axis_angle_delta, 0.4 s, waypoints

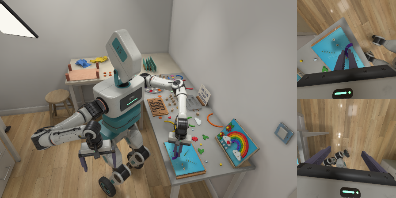R 330 -419 233, 0 0 -100, -64 -77 0, 128. L 532 -5 91, 0 0 -100, -88 -48 0, 13. Base. Camera 859 -707 1064, -51 63 -59, 77 64 2

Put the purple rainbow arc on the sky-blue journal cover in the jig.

right position: 0.0 0.0 0.0
left position: 3.6 5.5 -1.0; rotation: 0.01 -0.01 1.00 21.8; gripper: 0.0
base: 0.0 0.0 0.0
